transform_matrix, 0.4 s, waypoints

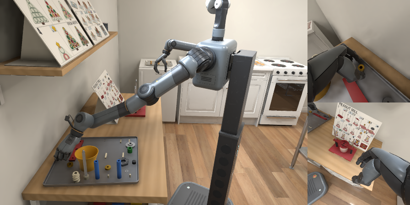R 514 -255 273, -32 13 -94, 83 51 -21, 40, tips 17 18 124, 26 75 125, 6 75 124, -15 75 121. L 584 682 24, 37 1 -93, 21 -97 8, 18, tips 17 -23 124, 26 -69 125, 6 -44 75, -13 -40 67. Base. Camera -257 1271 739, 44 -81 -40, -87 -49 3
right matrix: -0.452 0.833 -0.319 0.514 0.850 0.511 0.130 -0.255 0.271 -0.212 -0.939 0.273; gripper: 0.040; thumb: 0.017 0.018 0.124; index: 0.026 0.075 0.125; middle: 0.006 0.075 0.124; ring: -0.015 0.075 0.121
left matrix: 0.903 0.214 0.372 0.584 0.227 -0.974 0.010 0.682 0.365 0.075 -0.928 0.024; gripper: 0.018; thumb: 0.017 -0.023 0.124; index: 0.026 -0.069 0.125; middle: 0.006 -0.044 0.075; ring: -0.013 -0.040 0.067
base: 0.000 0.000 0.000

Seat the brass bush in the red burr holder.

right middle: 0.006 0.074 0.124; ring: -0.015 0.076 0.121
left matrix: 0.903 0.215 0.373 0.585 0.227 -0.974 0.010 0.681 0.365 0.075 -0.928 0.024; gripper: 0.009; thumb: 0.017 -0.030 0.124; index: 0.026 -0.065 0.125; ring: -0.013 -0.040 0.066
